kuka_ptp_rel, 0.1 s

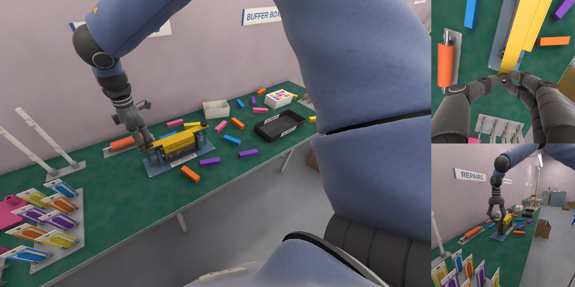R joints 128 8 -124 110 -51 26 -14, 665 76 915, 0 1 -100, -92 -40 0, 19, tips 0 -22 176, 15 20 177, -15 19 177. Torso joints 553. Base. Camera 132 -32 1371, 66 -26 -71, -36 -93 0

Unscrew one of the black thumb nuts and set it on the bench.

PTP_REL {A1 1.05, A2 -0.47, A3 -1.14, A4 0.20, A5 1.72, A6 0.45, A7 -9.74}
GRIP(4.4)
SET_torso({t1 -1.8})
